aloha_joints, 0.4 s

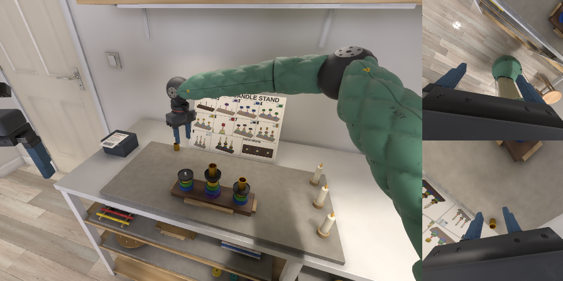R joints 103 13 -110 81 -74 76 22, 849 91 138, -1 0 -100, -66 75 1, 43. L joints 124 81 -98 140 -67 102 -118, 447 364 326, 0 0 -100, 0 -100 0, 110. Torso joints 607. Camera 151 2 586, 83 -3 -55, -4 -100 0
[2.167, 1.409, -1.711, 2.448, -1.168, 1.777, -2.067, 1.00, 1.800, 0.232, -1.917, 1.415, -1.293, 1.325, 0.391, 0.39, 0.607]

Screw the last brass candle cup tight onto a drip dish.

[2.168, 1.409, -1.711, 2.449, -1.167, 1.776, -2.066, 1.00, 1.707, 0.099, -1.894, 1.131, -1.319, 1.345, -0.006, 0.39, 0.607]
